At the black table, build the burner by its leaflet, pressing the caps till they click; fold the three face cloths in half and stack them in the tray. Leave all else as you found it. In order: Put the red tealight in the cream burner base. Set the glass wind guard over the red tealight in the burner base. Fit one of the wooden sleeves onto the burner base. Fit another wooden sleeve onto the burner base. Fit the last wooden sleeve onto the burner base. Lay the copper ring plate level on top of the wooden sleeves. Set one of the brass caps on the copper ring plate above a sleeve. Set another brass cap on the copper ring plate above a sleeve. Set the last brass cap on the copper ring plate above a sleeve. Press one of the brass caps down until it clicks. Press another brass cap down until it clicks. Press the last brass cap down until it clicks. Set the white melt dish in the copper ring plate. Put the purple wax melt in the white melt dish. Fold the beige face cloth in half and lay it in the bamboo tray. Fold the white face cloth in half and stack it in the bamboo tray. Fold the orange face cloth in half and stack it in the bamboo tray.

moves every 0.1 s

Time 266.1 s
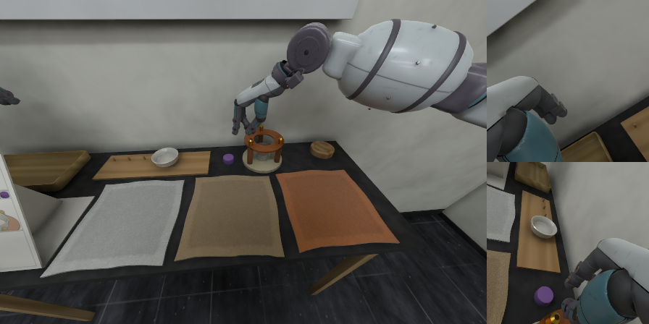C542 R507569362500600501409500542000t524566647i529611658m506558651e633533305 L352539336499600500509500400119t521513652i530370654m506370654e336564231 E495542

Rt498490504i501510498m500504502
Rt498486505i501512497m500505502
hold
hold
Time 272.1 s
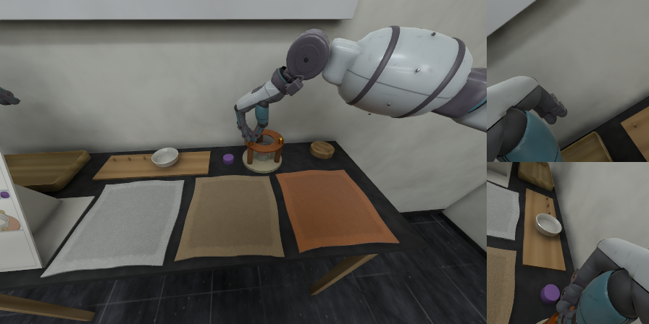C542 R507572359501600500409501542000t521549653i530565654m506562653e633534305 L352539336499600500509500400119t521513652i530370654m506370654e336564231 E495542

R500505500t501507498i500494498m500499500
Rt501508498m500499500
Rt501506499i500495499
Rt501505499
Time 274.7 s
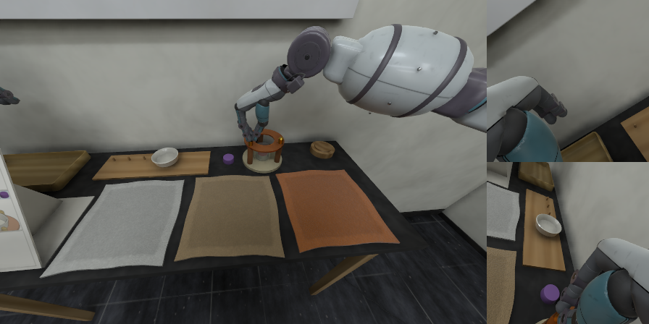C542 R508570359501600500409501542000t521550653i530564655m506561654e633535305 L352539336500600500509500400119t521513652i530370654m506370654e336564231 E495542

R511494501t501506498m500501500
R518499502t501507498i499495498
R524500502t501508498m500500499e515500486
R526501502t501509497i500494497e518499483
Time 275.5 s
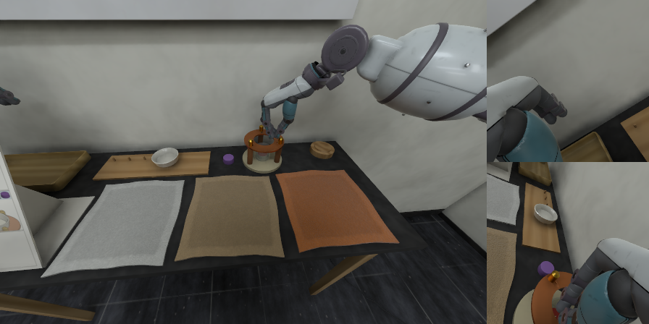C542 R527570361500600500409500542000t521551652i530565655m506562654e645536294 L352539336500600500509500400119t521513652i530370654m506370654e336564231 E495542

R519502502
R514502501i500498499
R509502501
hold
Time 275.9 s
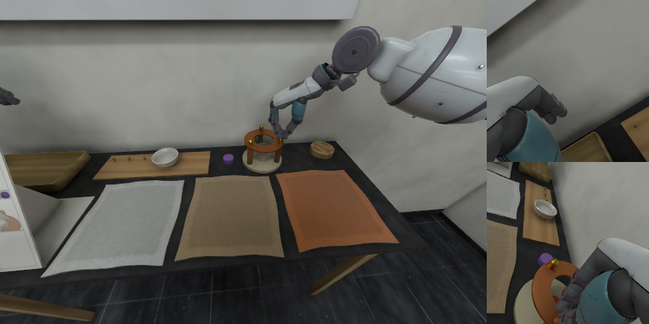C542 R533570361500600500409500542000t521550653i530565655m506563654e648537290 L352539336500600500509500400119t521513652i530370654m506370654e336564231 E495542

hold
R500500500
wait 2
R500501500
R499503501
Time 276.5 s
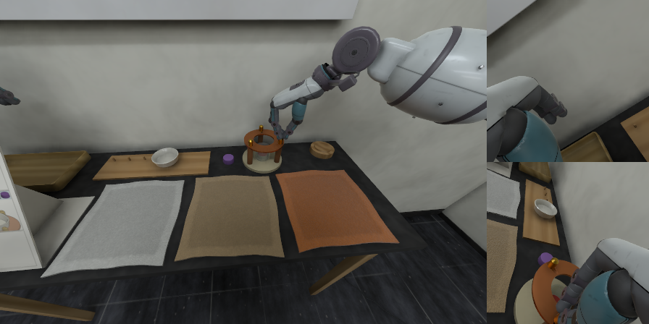C542 R533571361501600500409501542000t521550653i530565655m506563654e648537290 L352539336499600500509500400119t521513652i530370654m506370654e336564231 E495542

R499504501
R500504500
R500503500
R500504500t501505498i500495498m500498499e501498499
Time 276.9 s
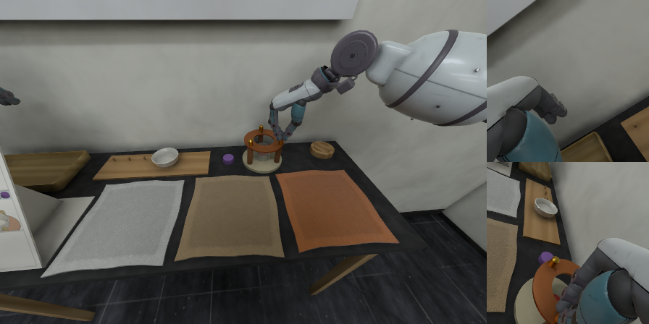C542 R532572362500600500409500542000t521550653i530565655m506563654e648538290 L352539336499600500509500400119t521513652i530370654m506370654e336564231 E495542

R500504500t501505499m500498500
R500504500i499495499
R500504500
hold
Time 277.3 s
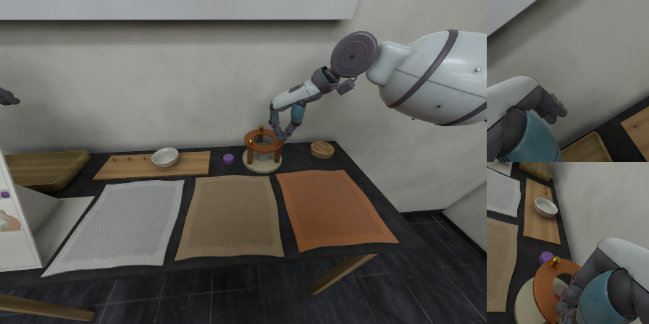C542 R532572362500600500409500542000t521551653i530564655m506562654e648537290 L352539336499600500509500400119t521513652i530370654m506370654e336564231 E495542

hold
R500505501
R500508501
R500510500
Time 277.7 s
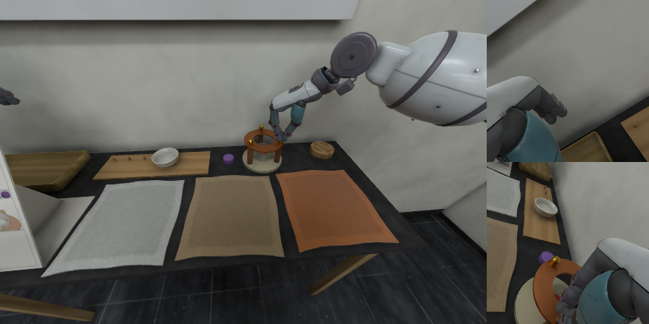C542 R532572362500600500409500542000t521550653i530564655m506561654e648537290 L352539336500600500509500400119t521513652i530370654m506370654e336564231 E495542

R500513500
R500515501
R500517501
R500518501
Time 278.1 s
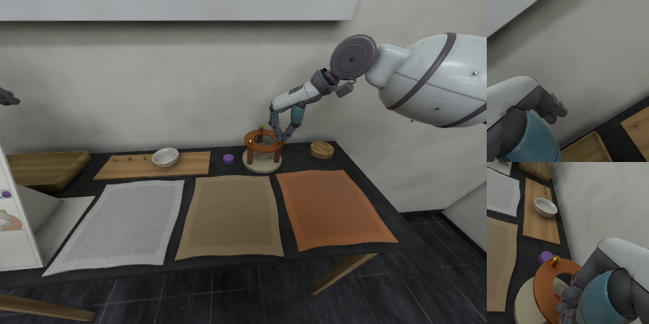C542 R532573362500600501409500542000t520550653i530564655m506561654e648538291 L352539336500600500509500400119t521513652i530370654m506370654e336564232 E495542

R500519501
hold
R500520501
hold
hold
R500521501
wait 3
R500503502
R500502501
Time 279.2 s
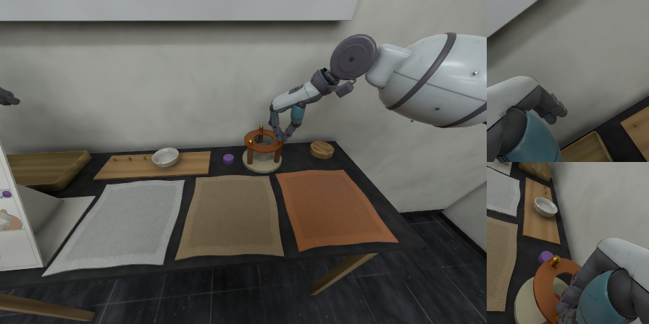C542 R533572362501600501409500542000t520550653i530564655m506562654e648537291 L352539336499600500509500400119t521513652i530370654m506370654e336564232 E495542

R499495501
R500487500t501506498m500499499
R497488504501500500500i500495498
R493495509t501503499i500498499m500501500
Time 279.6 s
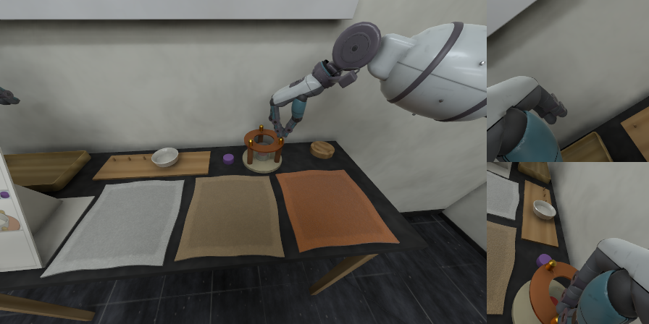C542 R532569362501600500409500542000t521550653i530563655m506561654e647536291 L352539336499600500509500400119t521513652i530370654m506370654e336564231 E495542

R489501515502500499500t501505499i500497499
R486502519503500498500t502507498i500495498m500500499e488496514
R484501520504501498500t502508497
R484500519504501499500t502507498
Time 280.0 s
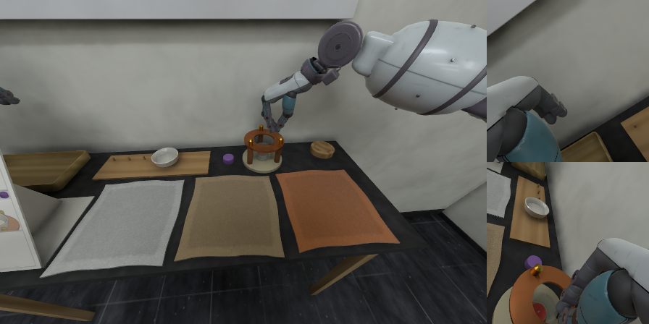C542 R527569369502600503409501543000t521551653i530564655m506562654e641535297 L352539336499600500509500400119t521513652i530370654m506370654e336564231 E495542

R485500520503501499500
R486501520503501498500t501502500i499498499m500501501
R487502518503500499500t501501499i500498499
R489502515503500499500i500499499
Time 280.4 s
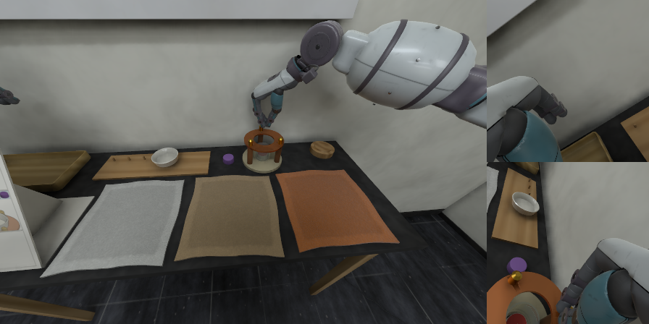C542 R520569378505600508410501543000t521551653i530565655m505563654e634535304 L352539336499600500509500400119t521513652i530370654m506370654e336564231 E495542

R493501511i500498499
R495501506
R498501504
Re500498500
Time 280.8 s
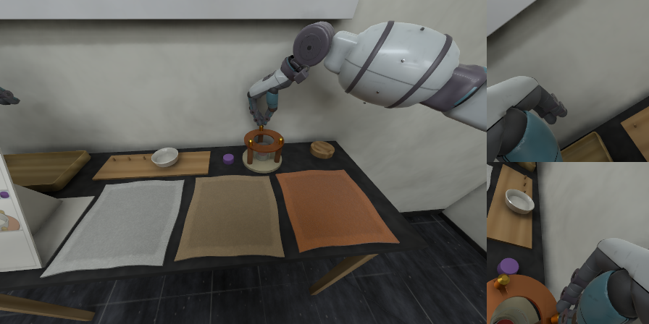C542 R518570382505599509410501544000t521551652i530565655m505563654e631535306 L352539336499600500509500400119t521513652i530370654m506370654e336564231 E495542

R500500500
hold
hold
R500502499
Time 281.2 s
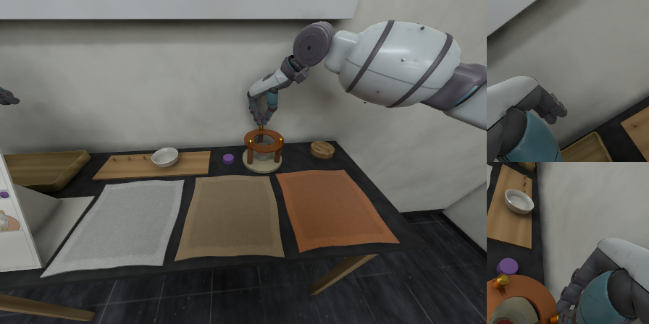C542 R518569382505599509410501544000t521551652i530565655m505563654e632535306 L352539336499600500509500400119t521513652i530370654m506370654e336564231 E495542

R500504498
R500505499
R500504500
R500504500
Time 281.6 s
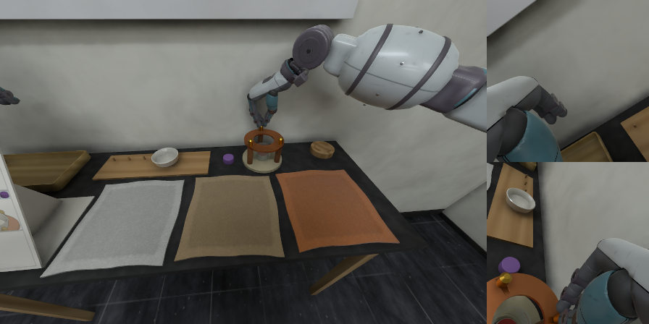C542 R518571381505599509410501544000t521551652i530565655m505563654e632535306 L352539336499600500509500400119t521513652i530370654m506370654e336564231 E495542

R500504500
R500505500
R500505500t501504499i500494499m500497500
hold
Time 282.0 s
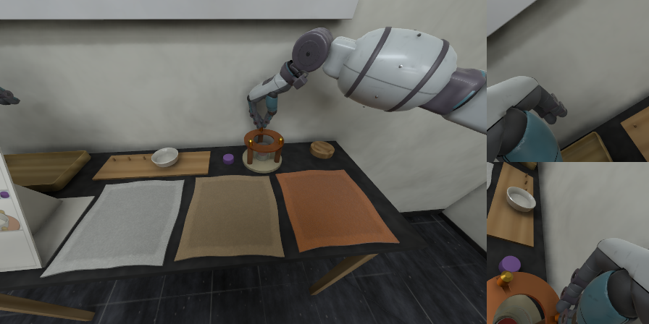C542 R518572382505599510410500544000t521551652i530565655m505563654e632536306 L352539336499600500509500400119t521513652i530370654m506370654e336564231 E495542

Rt501505499i499494498
hold
hold
R501506500
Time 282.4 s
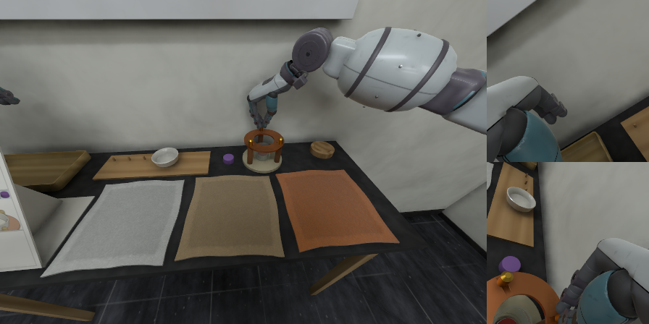C542 R518572382505599510410500544000t520550653i530563655m505562655e632536306 L352539336500600500509500400119t521513652i530370654m506370654e336564231 E495542

R501509500
R500511500
R500514501499500500500
R501517501
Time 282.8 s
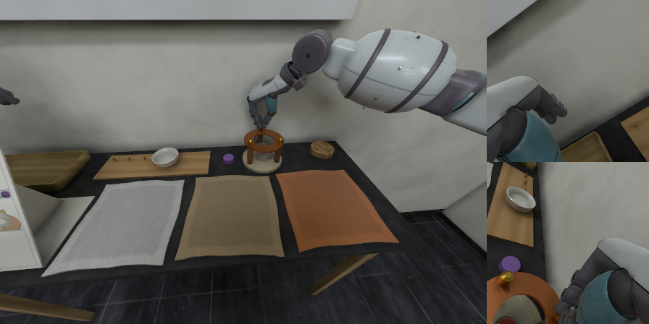C542 R518573382505599511410500544000t520550653i530563655m505561654e632537306 L352539336499600500509500400119t521513652i530370654m506370654e336564232 E495542

R501518501
R500519500
R500520501
R500521501
R501522501
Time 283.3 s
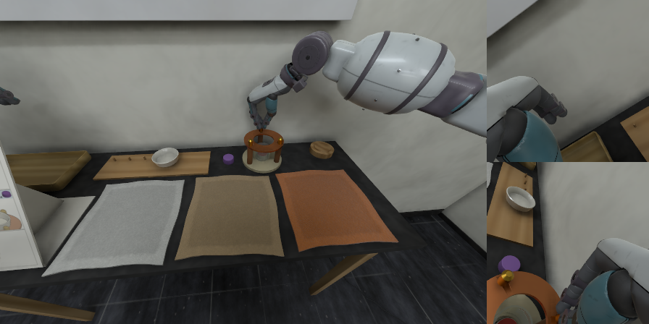C542 R518573382504599511410499544000t520550653i530563655m505561654e632537307 L352539336499600500509500400119t521513652i530370654m506370654e336564232 E495542

hold
hold
R500523501
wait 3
R500506502499500500500
R500509501498500499500
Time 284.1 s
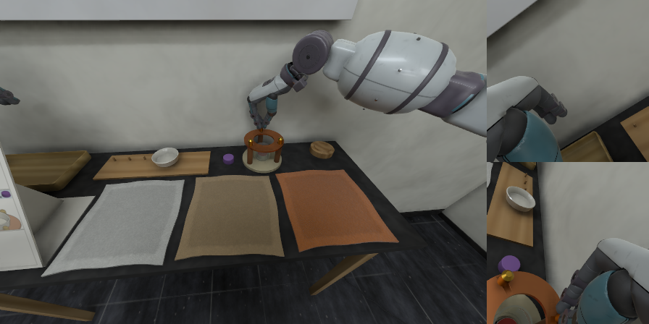C542 R518573382505599511410499544000t520550653i530564655m505561654e632537306 L352539336499600500509500400119t521513652i530370654m506370654e336564232 E495542

R500505501
R501499500498500500500t501505499i500497499
R500498500t500501500i500499500m500499500
Rt500499500i500500499m500500499
